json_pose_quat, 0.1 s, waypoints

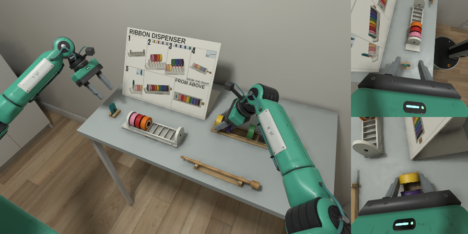R 718 -102 37, 0 59 -80, 100 1 0, 54. L 613 342 133, 0 -60 -80, -100 0 0, 50. Base. Camera 150 -261 695, 58 37 -73, 45 -89 -9
{"right": {"position": [0.718, -0.102, 0.037], "rotation": [0.221, -0.669, -0.674, -0.222], "gripper": 0.054}, "left": {"position": [0.613, 0.342, 0.133], "rotation": [0.223, 0.670, -0.672, 0.221], "gripper": 0.050}, "base": [0.000, 0.000, 0.000]}

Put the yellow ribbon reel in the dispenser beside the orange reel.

{"right": {"position": [0.714, -0.094, 0.092], "rotation": [0.220, -0.669, -0.674, -0.222], "gripper": 0.045}, "base": [0.000, -0.001, 0.000]}
